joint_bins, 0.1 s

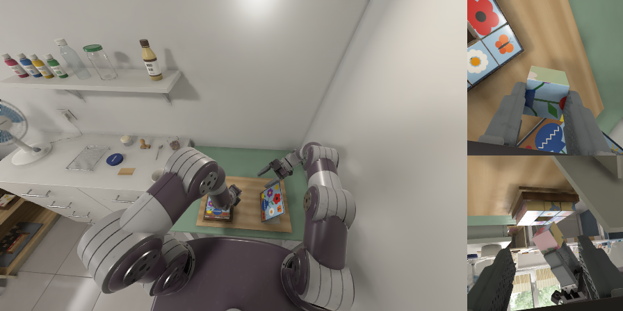R joints 10 62 20 58 -138 -85 29, 469 -112 170, -38 75 -54, -88 -47 -2, 66. L joints -31 0 71 101 16 -26 -115, 385 29 153, 54 -18 -82, 63 -57 53, 41. Torso joints 776. Base. Camera 20 6 869, 65 5 -75, 8 -100 0

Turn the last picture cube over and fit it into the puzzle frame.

128 128 128 128 128 128 128 180 122 132 120 135 153 128 121 95 128 128 128 128
